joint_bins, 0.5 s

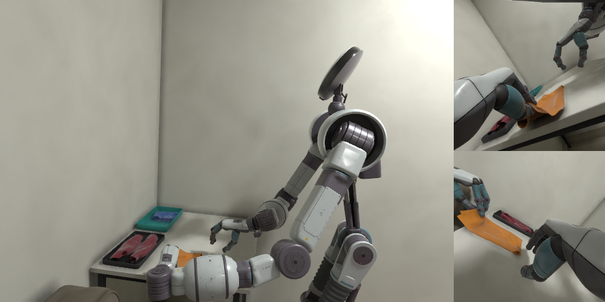R joints 35 21 -77 113 -35 -92 83, 512 77 74, 45 -6 -89, 88 -13 45, 44, tips 21 26 154, 30 90 155, 6 90 155. L joints 32 20 8 59 -81 92 82, 671 280 55, 21 -70 -69, -15 67 -73, 0, tips 22 -48 154, 34 -63 155, 6 -60 154. Torso joints 553. Base. Camera 293 1400 704, 16 -98 -14, -98 -17 6

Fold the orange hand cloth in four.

128 128 128 128 128 128 128 95 128 128 128 128 128 128 128 128 128 115 130 110 192 88 103 165 1 128 128 128 128 128 128 128 128 128 128 128 128 128
